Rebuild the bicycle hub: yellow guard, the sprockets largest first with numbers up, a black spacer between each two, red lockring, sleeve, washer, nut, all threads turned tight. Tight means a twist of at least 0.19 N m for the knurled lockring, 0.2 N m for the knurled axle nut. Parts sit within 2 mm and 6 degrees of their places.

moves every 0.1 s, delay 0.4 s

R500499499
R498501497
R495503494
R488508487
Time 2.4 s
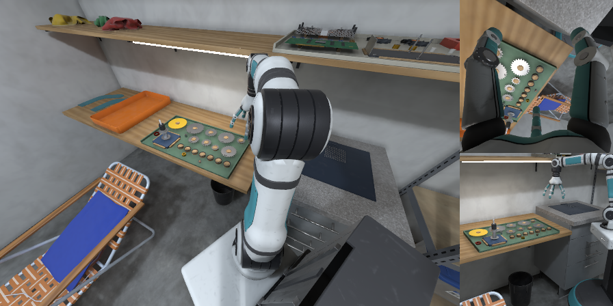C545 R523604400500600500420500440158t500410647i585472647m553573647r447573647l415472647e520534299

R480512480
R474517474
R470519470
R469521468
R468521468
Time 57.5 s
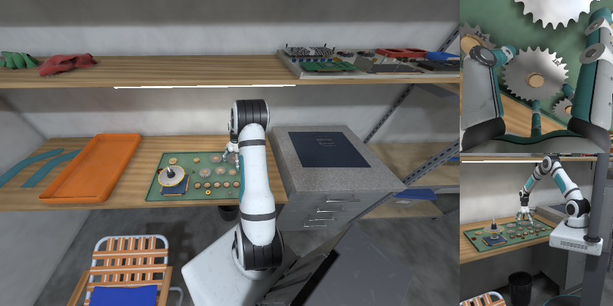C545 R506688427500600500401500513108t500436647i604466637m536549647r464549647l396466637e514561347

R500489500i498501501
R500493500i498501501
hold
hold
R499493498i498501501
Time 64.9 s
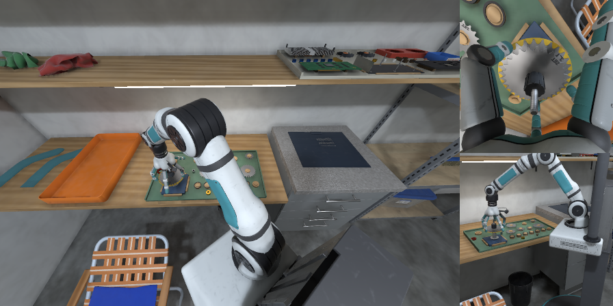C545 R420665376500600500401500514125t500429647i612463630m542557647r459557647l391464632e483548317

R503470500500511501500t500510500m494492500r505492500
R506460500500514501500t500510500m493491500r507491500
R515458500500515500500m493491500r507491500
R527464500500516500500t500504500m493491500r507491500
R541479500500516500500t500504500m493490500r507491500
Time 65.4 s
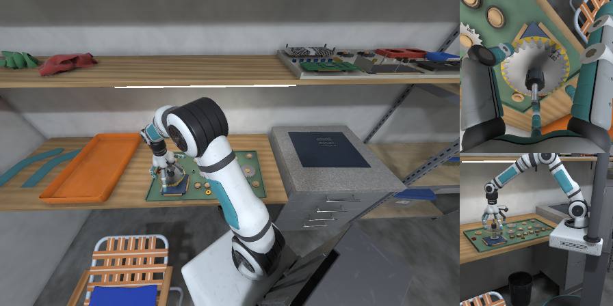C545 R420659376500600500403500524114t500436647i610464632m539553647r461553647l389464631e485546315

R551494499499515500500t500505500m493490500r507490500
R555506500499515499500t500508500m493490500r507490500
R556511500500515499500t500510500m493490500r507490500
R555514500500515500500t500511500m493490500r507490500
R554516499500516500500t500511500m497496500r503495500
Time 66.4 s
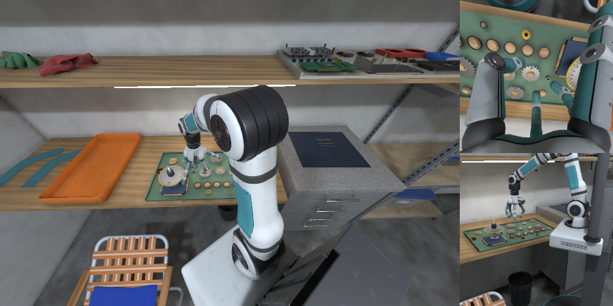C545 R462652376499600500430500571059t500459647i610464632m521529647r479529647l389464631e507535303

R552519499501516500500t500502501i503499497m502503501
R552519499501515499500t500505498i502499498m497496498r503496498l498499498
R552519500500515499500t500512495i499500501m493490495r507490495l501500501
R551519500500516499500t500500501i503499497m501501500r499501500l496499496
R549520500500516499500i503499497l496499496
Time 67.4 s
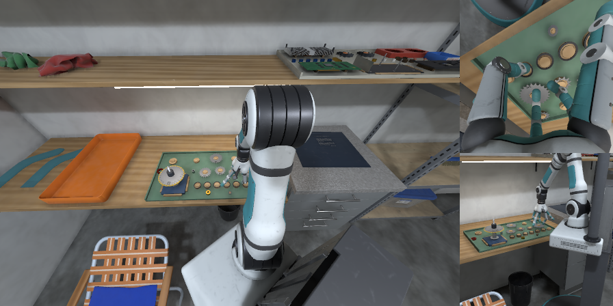C545 R517673376499600500481500598046t500468646i611464631m518525646r482525646l390464632e518536307

R501502499
hold
hold
hold
hold
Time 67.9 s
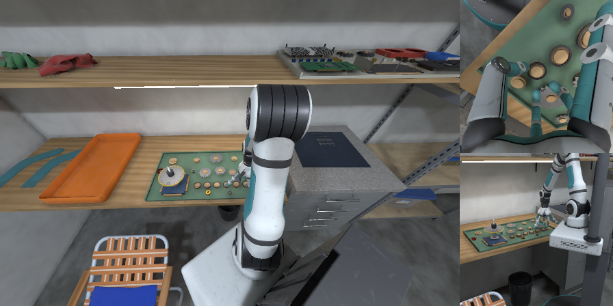C545 R523680376500600500497500600049t500467647i611464631m519526646r481526646l390464632e520538313

hold
R499500500
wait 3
R501503499
R501508499
R500513499
R500516500
R500513500
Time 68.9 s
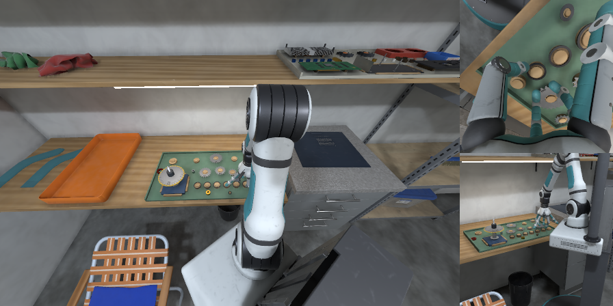C545 R522680376500600500497500600049t500467647i611464631m519526646r481526646l390464632e520538313

R500508499
R500503499
hold
hold
Rt500504500m499498500r502498500
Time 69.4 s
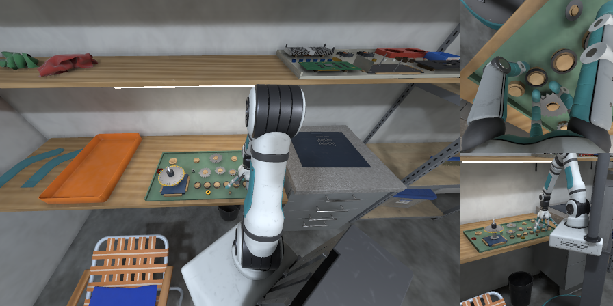C545 R522687376500600500497500600049t500467647i611464631m519526646r481526646l390464632e520540319

Rt500507500m497495500r504495500
Rt500505500m495493500r506492500
Rt500505500m498497500r503496500
Rt500502499m500501500r500500499
Rt500506498i500500499m499499499r501498499l499499499
Rt500506497i498501502m498497498r502497498l502500501
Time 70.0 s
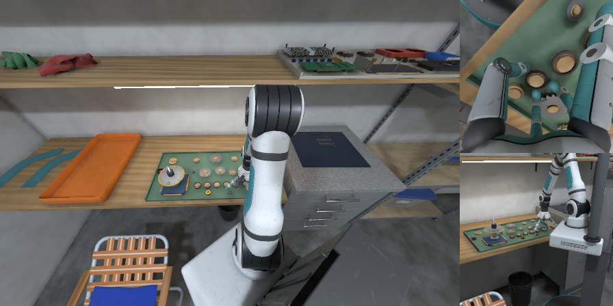C545 R522688376500600500497500600045t500470647i611464631m518525646r482525646l390464632e520540320

R501498500t500505498i496501503m497496498r503496498l503501503
R501495500i497501503l504501503
R500493499i497501502l506502505
R500491499i496501503
R500488499
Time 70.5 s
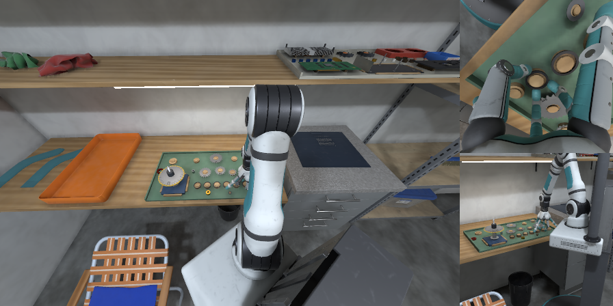C545 R522688376500600500497500600040t500473647i609465633m517523646r483523647l390464632e520540320

R501486500i495501503
R501488499
R500492500
Ri497501502
hold
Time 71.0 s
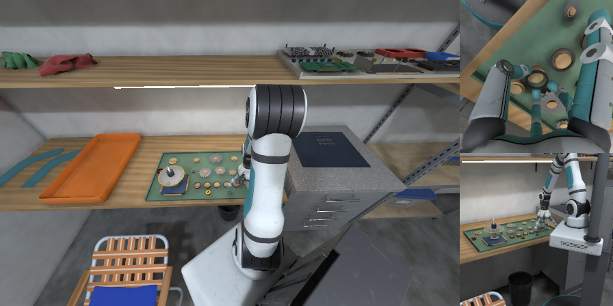C545 R522683376500600500497500600039t500474646i603466637m517523646r484522646l397466638e520538315

hold
R498494499
R494487499
R482481499
R468478500
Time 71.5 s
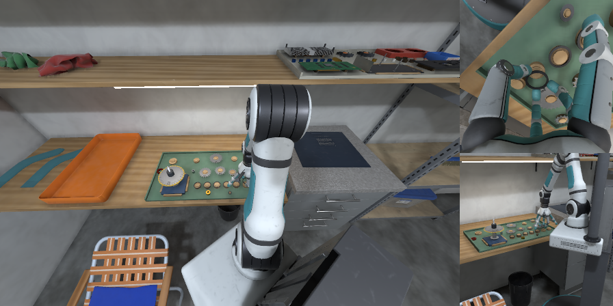C545 R522680376500600500497500600039t500474646i598468640m517523646r484522646l397467638e520538313

R457478500
R451480500
R449482500
R449483500
R449482500
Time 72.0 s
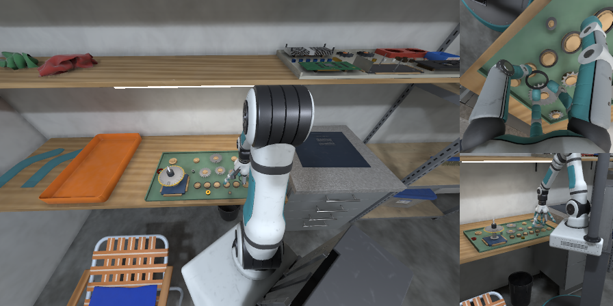C545 R512672376501600500497500600039t500474646i598468641m517523646r484522646l397467638e517535306

R449482500
R449482500
R449482501
R449482501
R450482500
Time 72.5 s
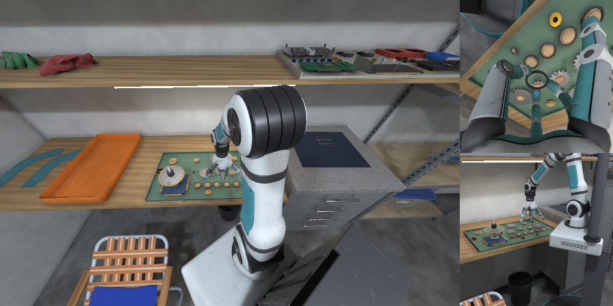C545 R488663376501600500497500600039t500474646i598468641m517523646r484522646l397467638e512535303

R450482499
R450482500r504497499
R449483500
R450484500
R453487500
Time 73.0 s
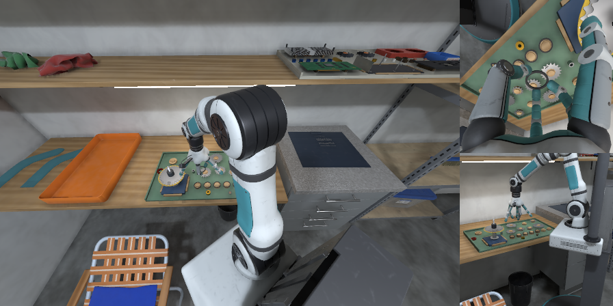C545 R457653376501600500497500600039t500474646i598468641m517523646r484522646l397467638e504536305

R458491500
R467502500
R476513500
R486522500
R494526500
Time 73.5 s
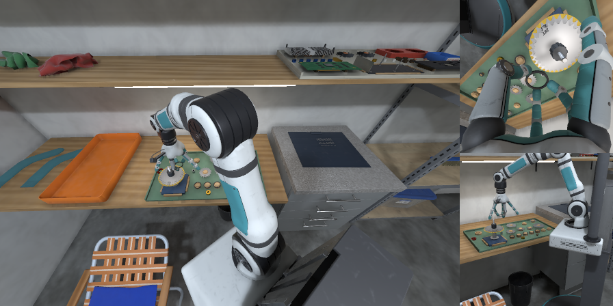C545 R430645376501600500497500600039t500474646i598468641m517523646r485523647l397467638e493541310

R499522500
R501513499t500504499r502496498
R501505499
hold
hold
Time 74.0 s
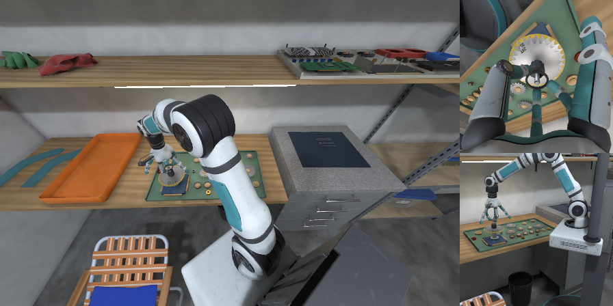C545 R421653376501600500497500600039t500474646i598468641m517523646r485523647l397467638e487545314

hold
Rt500504498m498497499r502497499
Rt500503498i502500499r502498499l499500499
R503498500i503500498
hold
Rl501500500
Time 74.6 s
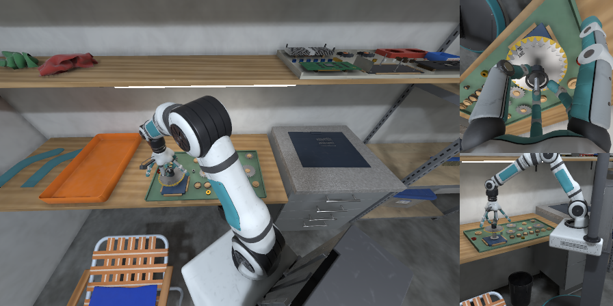C545 R420657376500600500497500600039t500473647i598468641m517523646r484522646l397467638e486546315

hold
hold
R501500500t500504499r502497499l501500501
R501501501i499500500l502501501
R501502501t500505499i498500501l503501502
R501502500r502496498l503501502
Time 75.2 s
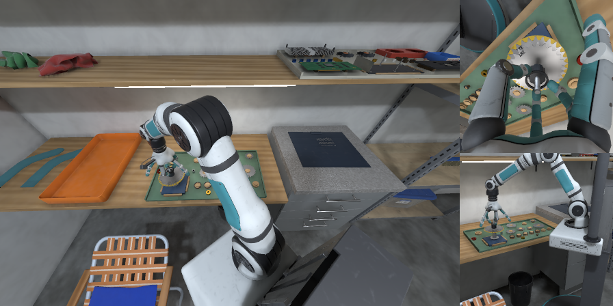C545 R421657376500600500497500600039t500473646i600468639m517523646r484523647l398467638e486545315

R502502499i499500501
R502503499
R502507500
R501511500t500503498r502498499
R501511500i501500499l499500499
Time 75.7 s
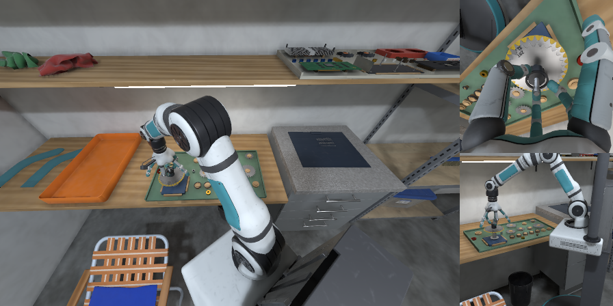C545 R421658376500600500497500600039t500473647i599468640m517523646r484522647l401468640e485546315

R501509500t500503499m498498499r501499499
R502505500t500501500i501500500m500499500r500499500
Rt500500501i500500501m500501500r499500500l500500501
Rt500499500i499500501m501501500l501500501
Rr500501500l501500501
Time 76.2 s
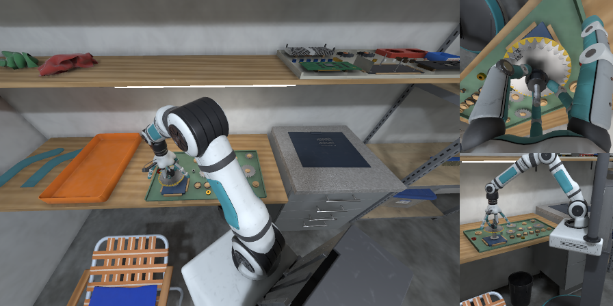C545 R421663376500600500497500600039t500473647i599468640m517523646r484522646l401468640e484547316

Rt500498500m501501500r499501500
Rt500496500m502503500r498503500
R501501499t500491500i505498497m504506500r496506500l495499497
Rt500491500i509497493l491497493
Rt500492500i510497492m503505500r497505500l490497492
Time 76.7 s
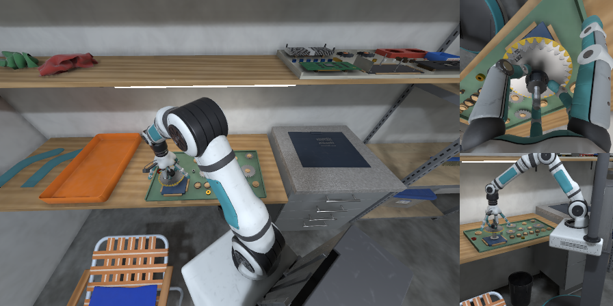C545 R421664376500600500497500600041t500472647i598468640m518524646r483523647l402468640e484547317

Rt500494501i508498493m502504501r497503501l491497493
R502500500t500498501i508498493m500501501r499501501l493498494
Rt500501500m499499500r500499500l496499497
Rt500505499i502499498m498497499r502497499l503501503
Ri498500501l506502505
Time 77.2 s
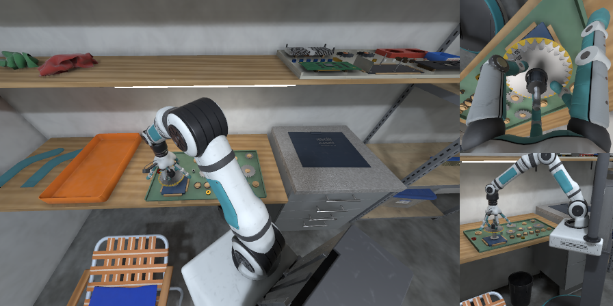C545 R420664376500600500497500600055t500463646i605466636m521529646r480528646l392465633e484547317

Ri498500501l505502505
R501494500500499500500t500495501i502499498m503504501r497504501l501500501
R502486500t500481502i507498494m511515502r489515502l496499497
R507474501500498500500t500474501i507498494m515521501r484522501l495498495
R515467502500498500500t500478500i507498494m513518500r486519500
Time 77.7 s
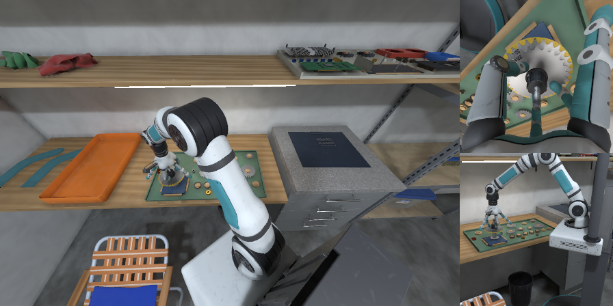C545 R421664376500600500497500600050t500467646i605466636m520527645r481526646l393465634e484547317

R529475506500498501500l496499496
R541489509500498500500l498499498
R549501511500498500500
R551508512500498500500l497499498
R552512511500498500500l496499496
